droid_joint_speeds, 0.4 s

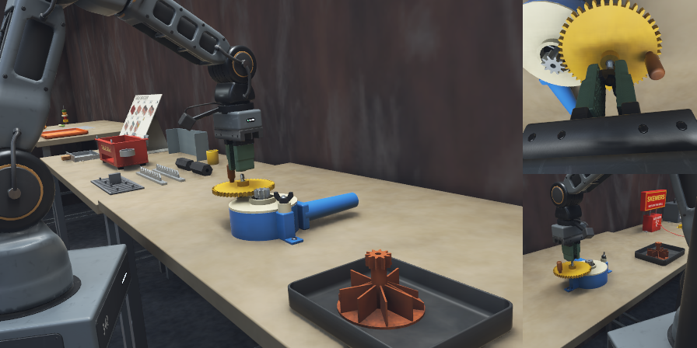R joints -32 14 108 0 58 4, 414 219 119, 0 0 -100, -47 88 0, 15. Torso joints 412. Base. Camera 353 -709 279, 10 98 -20, 99 -12 -8

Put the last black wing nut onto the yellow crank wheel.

[0.00, 0.00, 0.02, 0.00, -0.02, 0.00, 1.00, 0.000, 0.000, 0.000, 0.000]
